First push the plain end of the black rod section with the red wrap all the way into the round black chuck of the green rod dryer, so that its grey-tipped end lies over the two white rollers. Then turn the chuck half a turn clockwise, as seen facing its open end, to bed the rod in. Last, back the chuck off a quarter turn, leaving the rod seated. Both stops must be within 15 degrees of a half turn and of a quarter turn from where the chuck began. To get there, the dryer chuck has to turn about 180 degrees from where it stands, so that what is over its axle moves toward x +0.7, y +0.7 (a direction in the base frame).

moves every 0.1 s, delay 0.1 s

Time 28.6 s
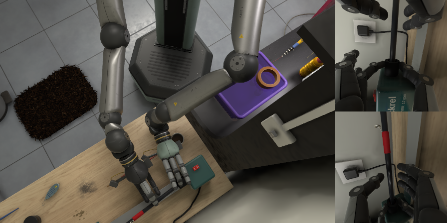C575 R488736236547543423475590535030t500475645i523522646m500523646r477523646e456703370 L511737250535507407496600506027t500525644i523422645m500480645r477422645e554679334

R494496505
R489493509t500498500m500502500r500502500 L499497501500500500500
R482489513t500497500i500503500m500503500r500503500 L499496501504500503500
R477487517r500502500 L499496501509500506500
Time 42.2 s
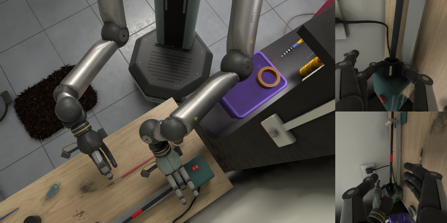C575 R452722258547543423475590535059t500461645i523537646m500538646r477538647e454714380 L511736249536570438462572559027t500524645i523422645m500480646r477414642e554690338

L501496500518499512500
L501496500518500512500
L501497500518500512500
L500497501516500510500
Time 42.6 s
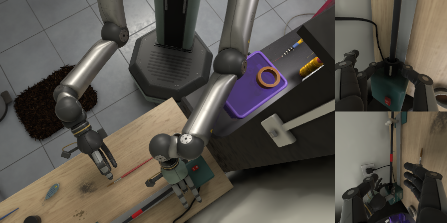C575 R452722258547543423475590535059t500461645i523537646m500538646r477538647e454714380 L511735248519591464451541577027t500524645i523422645m500479646r477414642e546680335

L500497502512500508500
L500497503506500505500
L500497503502500502500
hold
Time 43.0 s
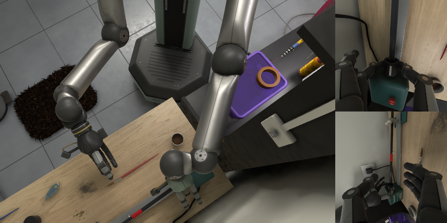C575 R452722258547543423475590535059t500461645i523537646m500538646r477538647e454714380 L511735248510597478447524582027t500523644i523422645m500479646r477414642e544672333

hold
hold
L500498503496500497500
L500498503491500494500
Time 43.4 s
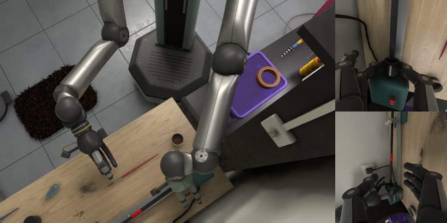C575 R452722258547543423475590535059t500461645i523537646m500538646r477538647e454714380 L511735248510597479447523582027t500523645i523422645m500479646r477414642e544672333

L500498503485500491500
L500498504481500488500
L500498504479500486500
L499499504479500486500
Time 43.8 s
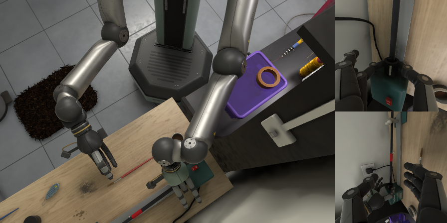C575 R452722258547543423475590535059t500461645i523537646m500538646r477538647e454714380 L511735248522589459452546575027t500524645i523422645m500479646r477414642e548685336

R500498502 L499499504479500487500
L499499504479500487500
L499499504479500486500
L499499504479500486500
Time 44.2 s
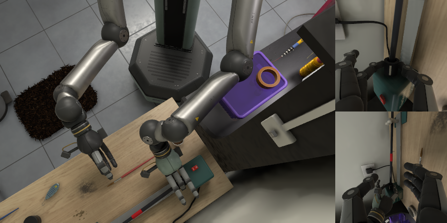C575 R452722258547543423475590535059t500461645i523537646m500538646r477538647e454714380 L510736249538565434465576555027t500524645i523422645m500479646r477414642e555691338

L499500503479500486500
L499500503479500486500
L499500503479501486500
L499500503480501487500
